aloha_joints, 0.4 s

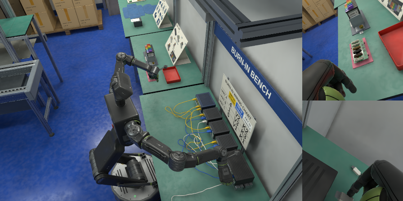R joints 100 65 -119 72 -118 82 -64, 476 -618 80, 7 -5 -100, -21 -98 3, 5, tips 16 31 124, 16 56 126, 7 45 63, -10 43 56, -22 42 51. L joints 125 64 -129 118 -111 101 -38, 427 404 171, 17 1 -99, 1 -100 0, 9, tips 15 -30 124, 15 -64 125, 6 -43 74, -10 -41 66, -21 -39 60. Torso joints 385. Base. Camera -103 -1103 1498, 21 68 -70, 93 -37 -8
[2.182, 1.123, -2.245, 2.062, -1.937, 1.758, -0.666, 0.09, 0.015, -0.030, 0.124, 0.015, -0.064, 0.125, 0.006, -0.043, 0.074, -0.010, -0.041, 0.066, -0.021, -0.039, 0.060, 1.738, 1.143, -2.077, 1.253, -2.065, 1.435, -1.112, 0.05, 0.016, 0.031, 0.124, 0.016, 0.056, 0.126, 0.007, 0.045, 0.063, -0.010, 0.043, 0.056, -0.022, 0.042, 0.051, 0.385, 0.000, 0.000, 0.000]

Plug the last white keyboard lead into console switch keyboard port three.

[2.183, 1.124, -2.245, 2.063, -1.936, 1.759, -0.666, 0.09, 0.015, -0.030, 0.125, 0.015, -0.064, 0.125, 0.006, -0.043, 0.074, -0.010, -0.041, 0.066, -0.021, -0.039, 0.060, 1.713, 1.087, -2.065, 1.157, -2.047, 1.400, -1.151, 0.00, 0.017, 0.047, 0.119, 0.018, 0.042, 0.120, 0.007, 0.045, 0.063, -0.011, 0.043, 0.056, -0.022, 0.042, 0.051, 0.385, 0.000, 0.000, 0.000]
